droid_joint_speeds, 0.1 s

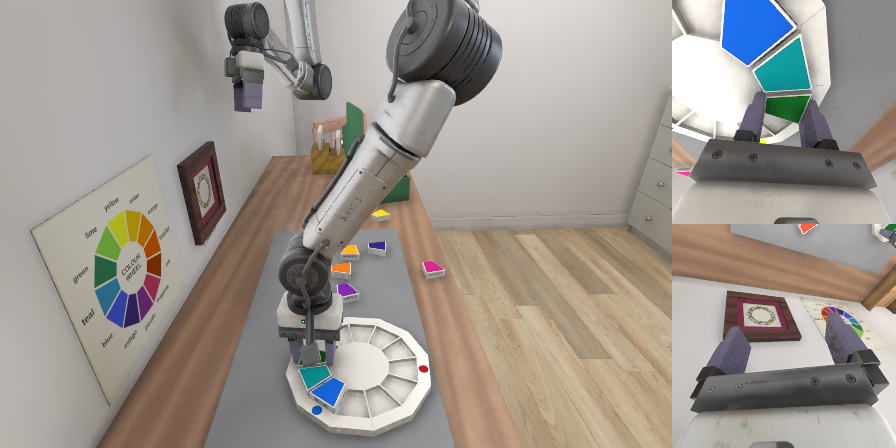R joints -14 8 -31 140 2 -108 43, 260 -88 368, 22 19 -96, 15 96 22, 94. L joints 37 37 -99 59 63 -35 -92, 377 347 38, 0 0 -100, 74 -67 0, 43. Torso joints 705. Base. Camera 603 768 514, -49 -74 -45, -82 57 -4

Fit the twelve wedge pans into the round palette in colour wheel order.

[0.00, 0.00, 0.00, 0.00, 0.00, 0.00, 0.00, 0.00, 0.00, 0.00, -0.01, 0.01, -0.04, 0.00, 0.04, 0.38, 0.000, 0.000, 0.000, 0.00]
